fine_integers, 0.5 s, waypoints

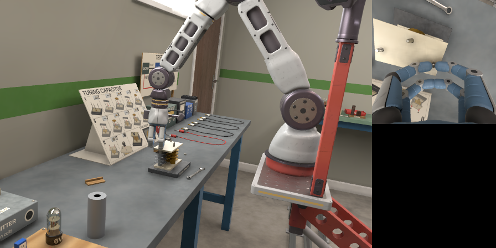R 709 41 92, 0 0 -100, -32 95 0, 4, tips 19 -10 131, 18 10 131, -18 5 129, -18 -5 129. Base. Camera 281 1070 442, 29 -93 -22, -94 -32 9
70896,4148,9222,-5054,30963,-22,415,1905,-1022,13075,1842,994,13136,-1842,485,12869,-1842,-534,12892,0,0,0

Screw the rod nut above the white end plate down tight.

70984,3530,9124,556,31351,44,0,1880,875,11576,1842,-2029,10605,-1842,-1967,10816,-1842,1913,10840,2,-7,0
